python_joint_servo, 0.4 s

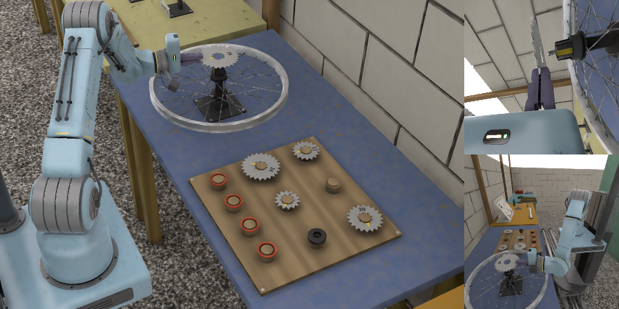R joints -61 57 -5 90 104 -90 -94, 546 441 981, 97 -22 -4, -3 2 -100, 1. Torso joints 536. Base. Camera -16 -909 1949, 33 66 -67, 89 -45 -1
arm.servo_j([-1.070, 0.990, -0.081, 1.578, 1.815, -1.564, -1.641])
arm.gripper.move(0.001)
torso.move(0.536)
base.move(0.000, 0.000, 0.000)

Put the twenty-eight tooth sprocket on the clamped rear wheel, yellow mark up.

arm.servo_j([-1.076, 1.043, -0.090, 1.567, 1.807, -1.563, -1.597])
arm.gripper.move(0.000)
